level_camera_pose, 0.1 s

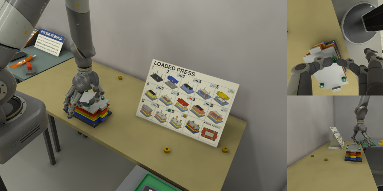R -210 679 848, 0 100 -1, -83 0 -56, 10, tips 0 -19 159, 30 96 176, 0 14 160, -30 94 176. Base. Camera 794, 4 58 81, 100 -7 0
R448670462500600499417500444010t500500500i500500500m500500500r500500500 B500500500

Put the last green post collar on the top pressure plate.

R448671462501600499417500444000t500510494m500485492
